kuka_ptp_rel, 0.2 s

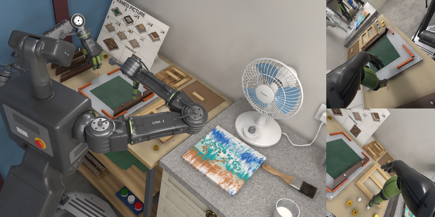R joints 92 47 -74 132 66 -98 81, 412 -137 202, 0 0 -100, 100 0 0, 96, tips 15 -12 123, 21 106 124, 4 106 125, -13 107 122, -28 104 102. L joints 64 39 -44 74 96 -98 -73, 518 226 106, 5 1 -100, 20 98 2, 36, tips 15 -21 125, 24 -73 125, 6 -73 125, -10 -40 66, -21 -39 59. Torso joints 380. Base. Camera -531 -720 1191, 64 32 -70, 52 -85 8

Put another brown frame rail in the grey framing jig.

R: PTP_REL {A1 0.05, A2 -0.01, A3 0.03, A4 -0.02, A5 0.07, A6 -0.03, A7 -0.01}
L: PTP_REL {A1 0.93, A2 1.31, A3 0.68, A4 -9.50, A5 0.37, A6 -3.59, A7 -8.80}
L: GRIP(36.6)
